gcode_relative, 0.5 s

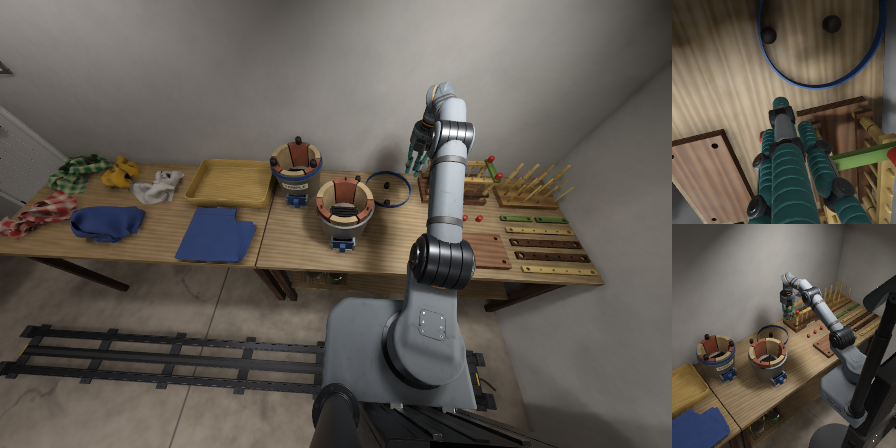R 715 -106 236, -1 0 -100, 87 50 -1, 27. Base. Camera 10 173 898, 54 3 -84, 6 -100 0

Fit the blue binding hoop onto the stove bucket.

G91 G1 X-0.1 Y0.1 Z-47.2
